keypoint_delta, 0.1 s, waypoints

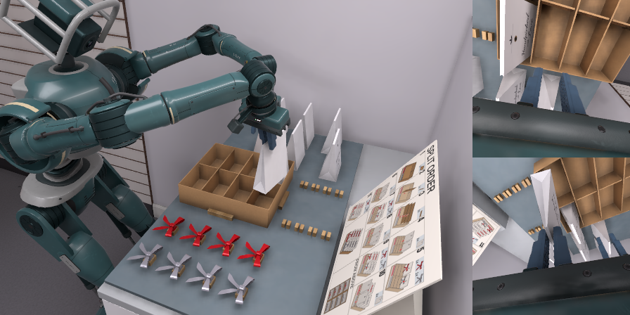R 89 497 814, 20 94 29, -81 -1 59, 8. L 80 589 1039, -1 100 0, -92 -1 39, 26. Base. Camera 778, 1 55 83, 100 -1 0

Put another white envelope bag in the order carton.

R496504514490498515494498505 L499500500502500500502499500 B500500500
